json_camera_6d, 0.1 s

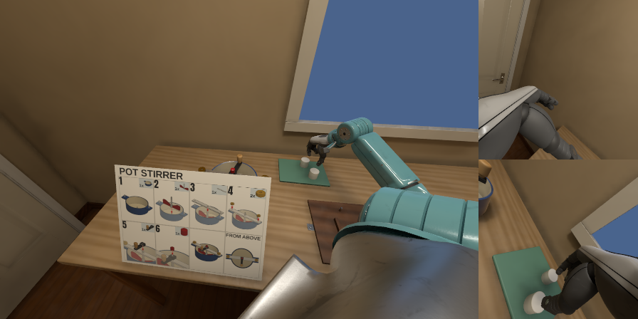R 315 -6 697, 8 73 67, -26 -64 72, 32, tips 15 15 124, 15 79 126, 6 43 74. L -431 -92 157, 56 -11 82, 77 44 -47, 96, tips 15 12 123, 21 -106 124, 4 -106 125. Base. Head -40 40. Camera 554, 0 -76 -64
{"right": {"position": [0.315, -0.006, 0.697], "rotation": [-0.961, 0.235, -0.145, -0.265, -0.637, 0.724], "gripper": 0.032, "thumb": [0.015, 0.015, 0.124], "index": [0.015, 0.079, 0.126], "middle": [0.006, 0.043, 0.074]}, "left": {"position": [-0.431, -0.092, 0.157], "rotation": [0.310, -0.894, -0.324, 0.770, 0.436, -0.465], "gripper": 0.096, "thumb": [0.015, 0.012, 0.123], "index": [0.021, -0.106, 0.124], "middle": [0.004, -0.106, 0.125]}, "base": [0.000, 0.000, 0.000], "head": [-0.700, 0.700]}

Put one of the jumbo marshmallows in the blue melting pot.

{"right": {"position": [0.333, 0.023, 0.714], "rotation": [-0.980, 0.186, -0.067, -0.172, -0.637, 0.751], "gripper": 0.032, "thumb": [0.015, 0.014, 0.124], "index": [0.015, 0.079, 0.126], "middle": [0.006, 0.043, 0.074]}, "left": {"position": [-0.431, -0.092, 0.157], "rotation": [0.310, -0.894, -0.323, 0.771, 0.436, -0.465], "gripper": 0.096, "thumb": [0.015, 0.012, 0.123], "index": [0.021, -0.106, 0.124], "middle": [0.004, -0.106, 0.125]}, "base": [0.000, 0.000, 0.000], "head": [-0.700, 0.700]}
